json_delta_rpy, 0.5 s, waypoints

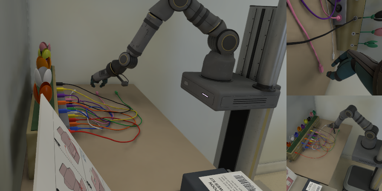R 539 -217 47, -2 -66 -75, 100 -4 1, 10, tips 12 23 105, 13 55 105, 5 36 62. Base. Camera 740 908 413, -34 -88 -33, -94 33 10

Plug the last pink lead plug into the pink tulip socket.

{"arm": {"position": {"x": 0.4, "y": -8.4, "z": -35.7}, "rotation": {"roll": -0.4, "pitch": 0.3, "yaw": -0.1}, "grip": 0.13, "thumb": {"thumb_x": 0.1, "thumb_y": -0.2, "thumb_z": 0.0}, "index": {"index_x": -0.2, "index_y": 0.0, "index_z": 0.0}, "middle": {"middle_x": 0.0, "middle_y": 0.1, "middle_z": 0.2}}}
